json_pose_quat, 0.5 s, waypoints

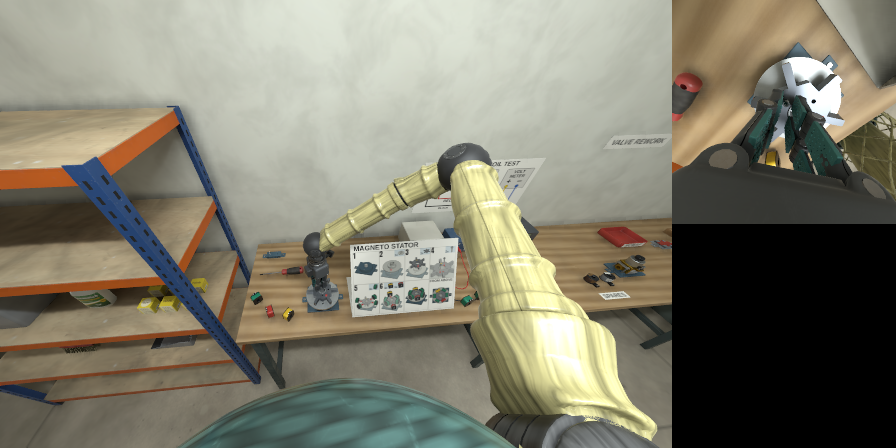R 660 -59 86, 0 0 -100, -94 -34 0, 15. Base. Camera 133 -18 876, 73 -15 -66, -21 -98 0
{"arm": {"position": [0.660, -0.059, 0.086], "rotation": [0.002, 0.819, -0.574, 0.001], "gripper": 0.015}, "base": [0.000, 0.000, 0.000]}

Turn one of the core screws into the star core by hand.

{"arm": {"position": [0.652, -0.068, 0.087], "rotation": [0.003, 0.995, -0.104, 0.000]}}
